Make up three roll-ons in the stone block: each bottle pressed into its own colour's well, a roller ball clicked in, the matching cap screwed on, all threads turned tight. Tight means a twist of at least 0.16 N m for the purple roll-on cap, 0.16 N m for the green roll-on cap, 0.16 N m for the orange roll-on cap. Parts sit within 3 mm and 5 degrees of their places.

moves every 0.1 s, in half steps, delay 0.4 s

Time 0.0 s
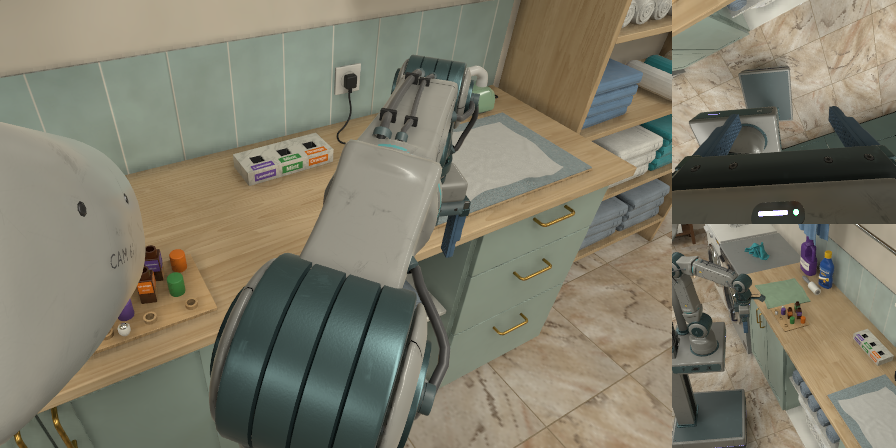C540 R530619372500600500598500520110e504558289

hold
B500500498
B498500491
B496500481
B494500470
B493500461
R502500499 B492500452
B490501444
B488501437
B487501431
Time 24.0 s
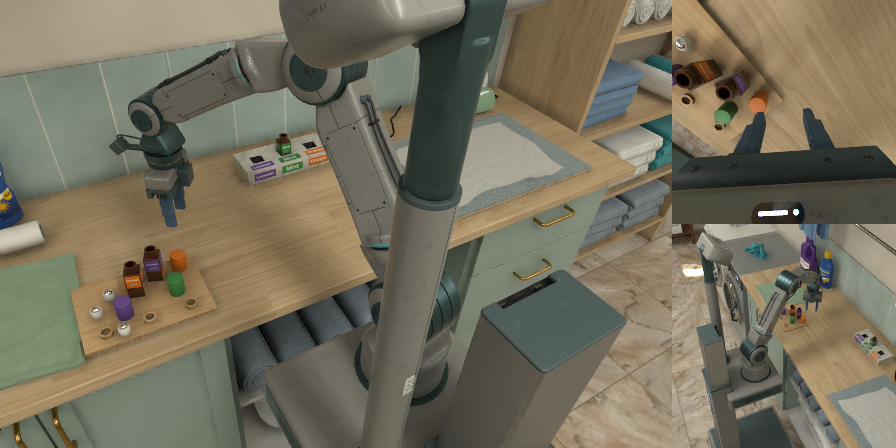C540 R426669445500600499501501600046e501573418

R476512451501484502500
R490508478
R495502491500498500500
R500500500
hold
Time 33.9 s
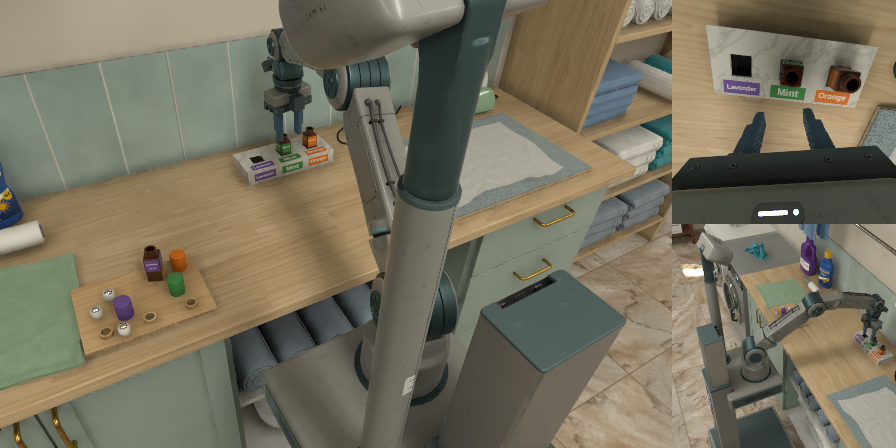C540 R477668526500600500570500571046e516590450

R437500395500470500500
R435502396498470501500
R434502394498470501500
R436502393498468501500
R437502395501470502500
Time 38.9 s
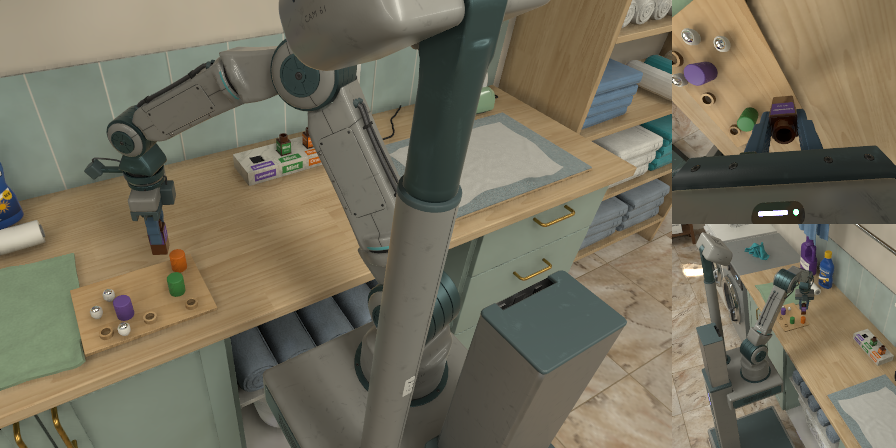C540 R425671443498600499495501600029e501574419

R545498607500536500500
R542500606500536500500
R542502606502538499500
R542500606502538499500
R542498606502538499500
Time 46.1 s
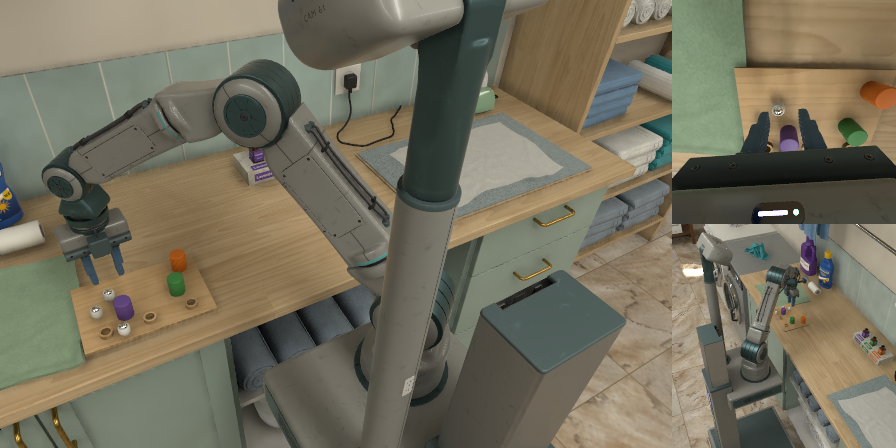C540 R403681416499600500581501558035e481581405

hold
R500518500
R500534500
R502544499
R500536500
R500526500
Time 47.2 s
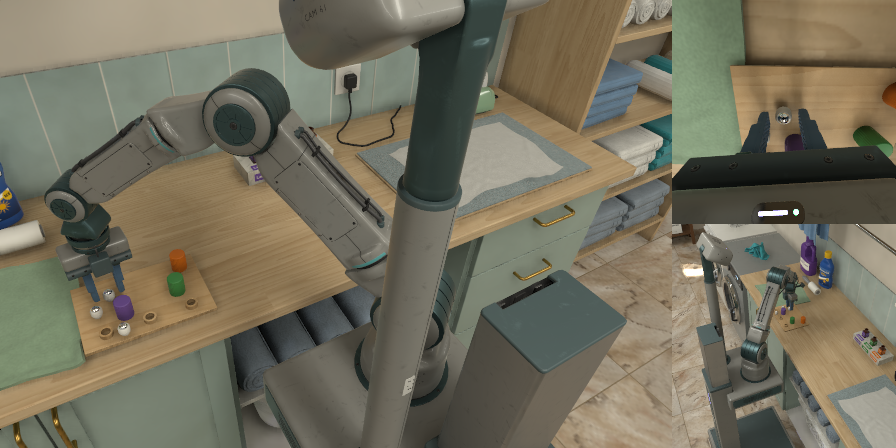C540 R402690415499600499581501558035e477585405

hold
R500500500500500500500
hold
hold
hold
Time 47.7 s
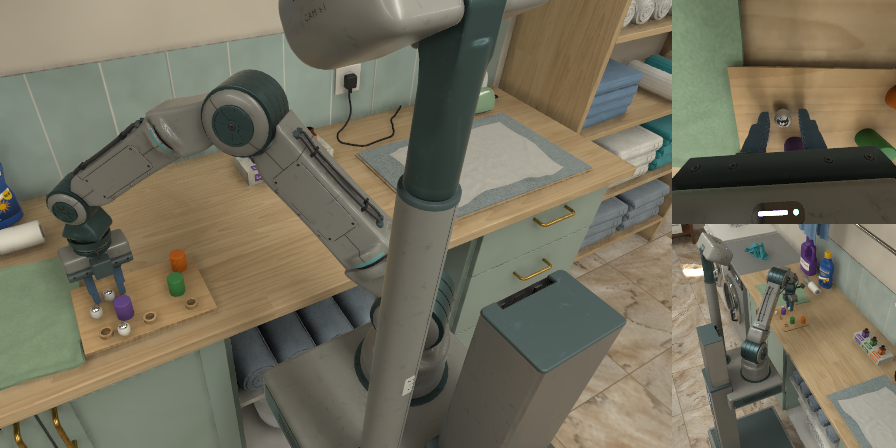C540 R402691415499600499581502558030e477585405

R503480501
R504462505
R517448524
R532450548
R550460575
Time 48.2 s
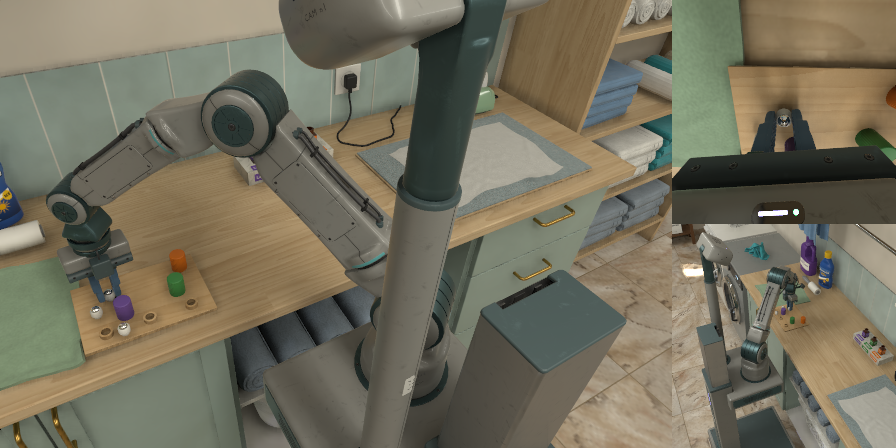C540 R402690415499600499581501558019e477585405

R562472590
R565482598
R565486600499500498500
R566486602
R568488601
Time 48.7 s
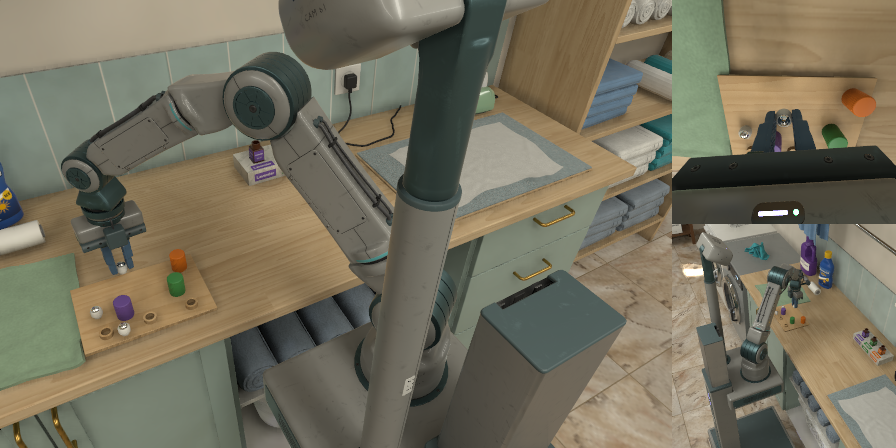C540 R411679428498600499581502558019e487578409

R567488599
R567488599
R567486599502500499500
R568488601
R567488599
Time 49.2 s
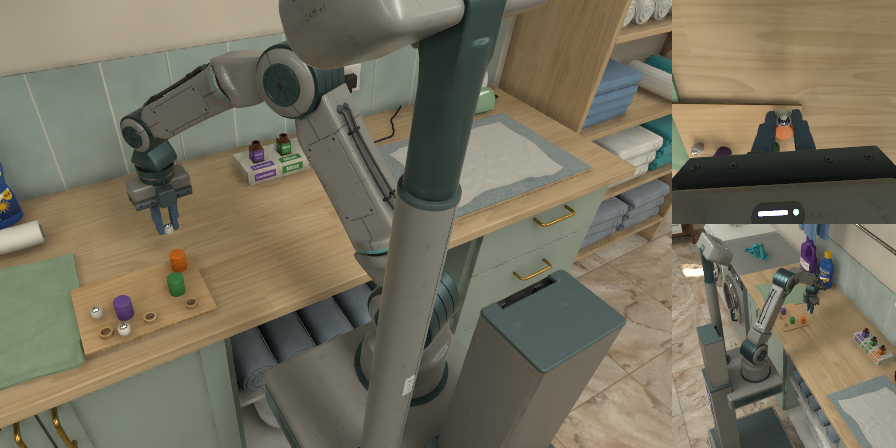C540 R428676453499600499581502559019e496576417

R567488599
R565488600
R568488601e528516547
R568488601
R568488601501500497500
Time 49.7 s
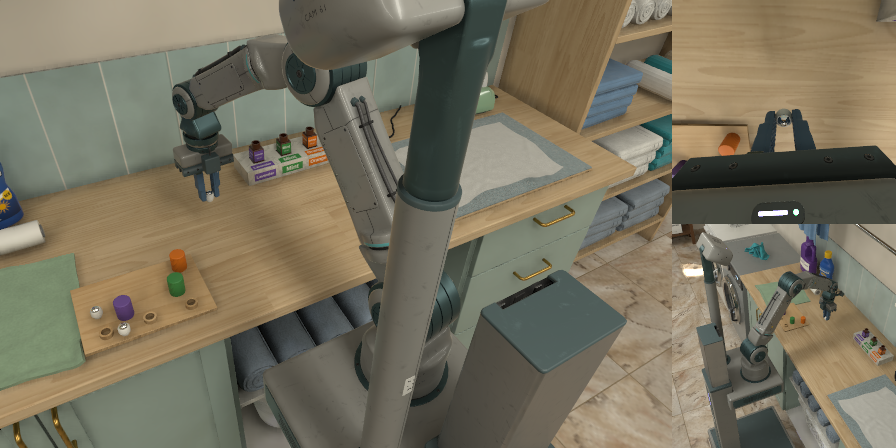C540 R444673478499600499581501559019e504576426

R565488598
R565488598
R567488599
R567488599
R567488599
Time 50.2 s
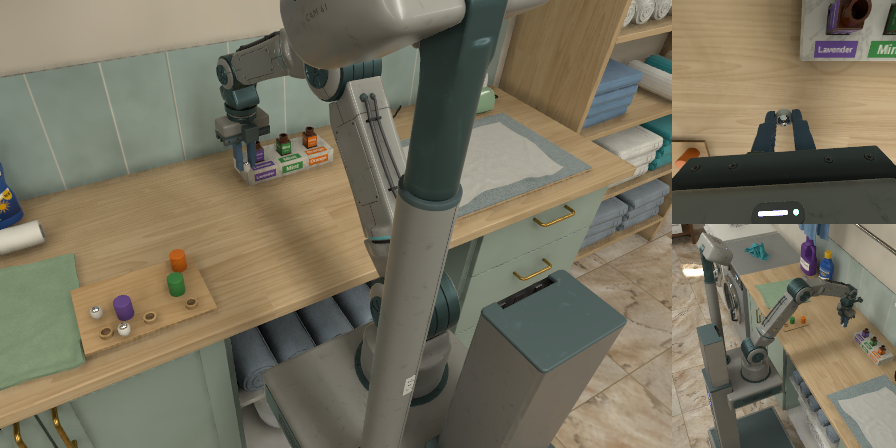C540 R459670501500600499581501559019e509579435

R565488600
R567488599
R565490598
R563496594
R556500586
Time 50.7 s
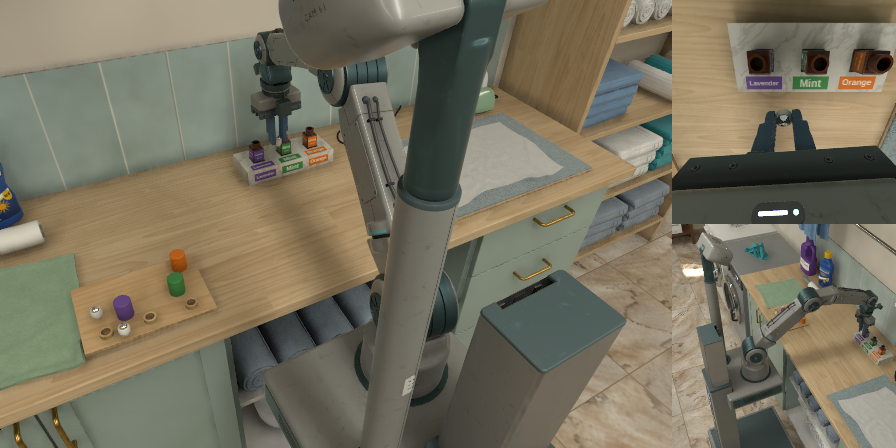C540 R477667528500600499581501559019e514591451

R541512560
R523520534
R507516513
hold
hold
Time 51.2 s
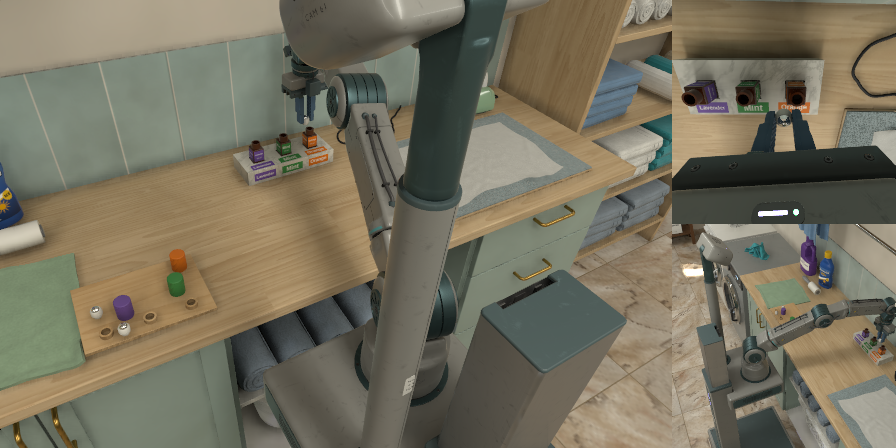C540 R492666550500600499581501558019e517613466

hold
R498508501
R499516503
R499520503
R501516502
R500516500
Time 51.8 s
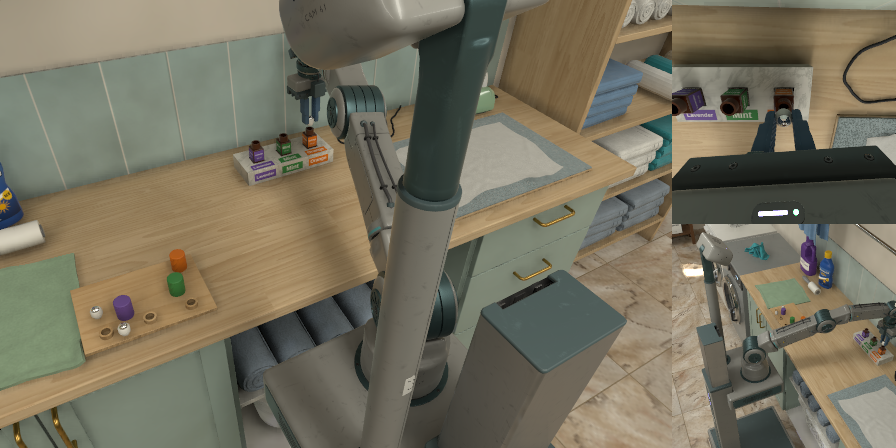C540 R492668552500600500581500559019e517616468

R500518500
R500526500
R500526500
R500528500
R501524502
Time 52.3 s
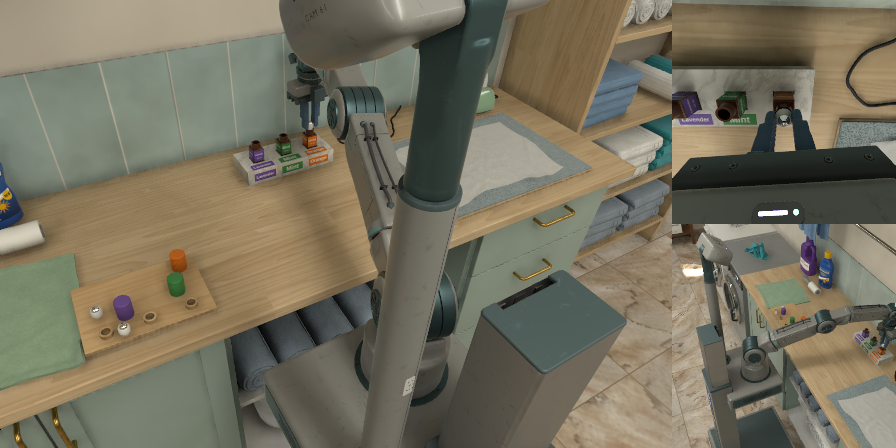C540 R492672552500600500581500559019e517617468

R501512502
R501498502
R501496502
hold
hold
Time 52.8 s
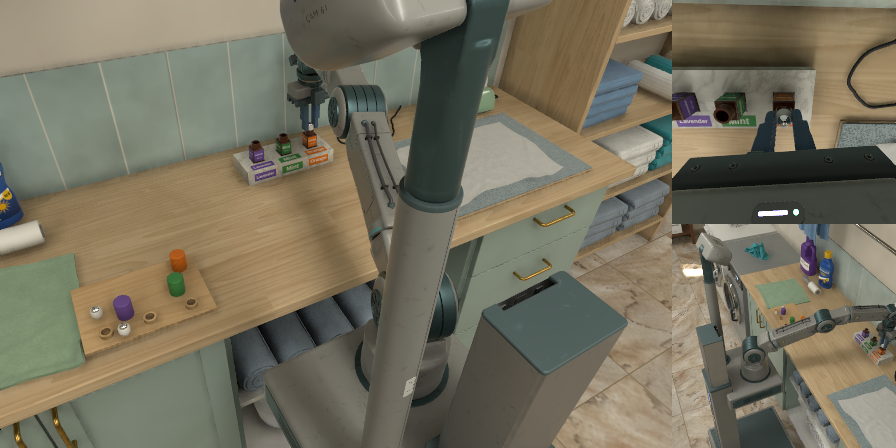C540 R492673552499600500581500559019e518616468

R501496502500500500516
hold
R500498500
hold
R499496498
